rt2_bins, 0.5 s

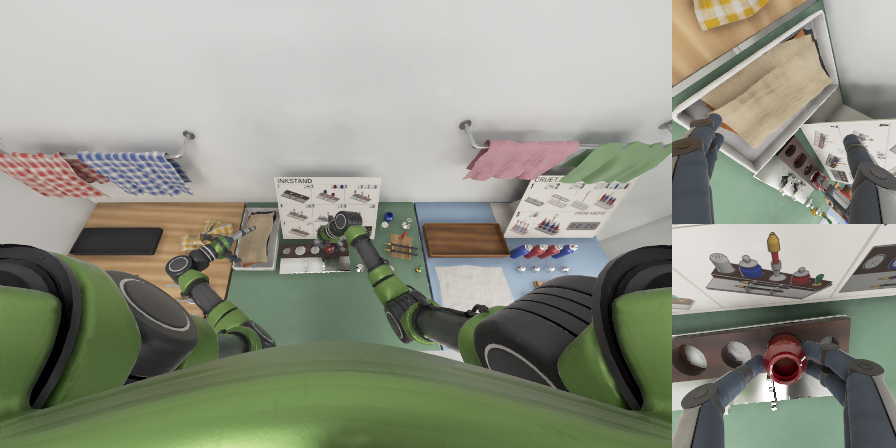R 453 30 58, 0 0 -100, 1 -100 0, 39, tips 0 -28 145, 12 28 147, -12 28 147. L 435 369 127, 47 -32 -83, 64 -53 56, 126, tips 0 75 145, 12 -74 147, -12 -74 147. Base. Head 0 63. Camera 96 2 959, 46 0 -89, 0 -100 0

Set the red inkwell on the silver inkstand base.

0 128 128 120 128 128 128 206 128 128 128 128 128 128 128 128 128 128 128 128 128 128 128 0 128 128 128 128 128 128 128 128 128 128 128 128 128 128
